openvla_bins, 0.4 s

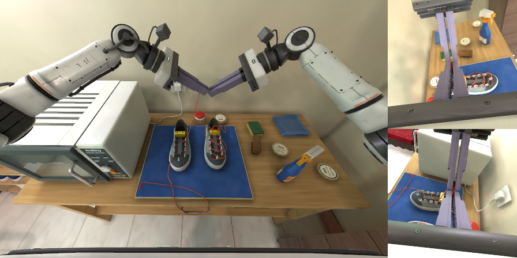R 65 -134 482, -80 34 49, -2 -84 54, 5. L 35 -138 474, 80 31 52, 2 84 -54, 5. Base. Head 0 49. Camera 608, 0 -66 -75

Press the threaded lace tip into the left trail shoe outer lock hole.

135 128 127 128 128 128 39 128 128 128 128 128 128 0 128 128 128 128 128
